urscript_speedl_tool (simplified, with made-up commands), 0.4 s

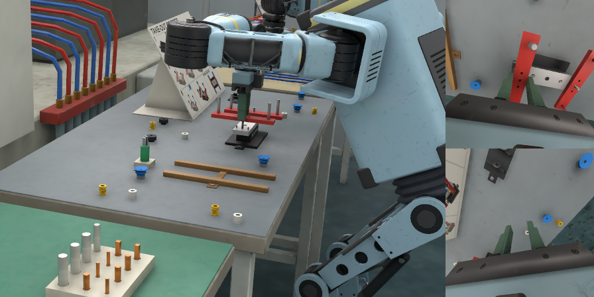R 177 446 2094, 0 100 -1, 89 0 45, 31. L 84 489 1712, 0 100 -1, 26 0 97, 28. Base. Camera 581, 2 32 95, 100 -6 0

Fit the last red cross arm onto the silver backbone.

right: speedl(in_tool([0.000, 0.000, 0.000, 0.00, 0.00, 0.00]), a=5)
right: rq_move(182)
left: speedl(in_tool([0.002, 0.000, 0.016, 0.00, 0.00, 0.00]), a=5)
left: rq_move(218)
set_base([0.000, 0.000, 0.000])
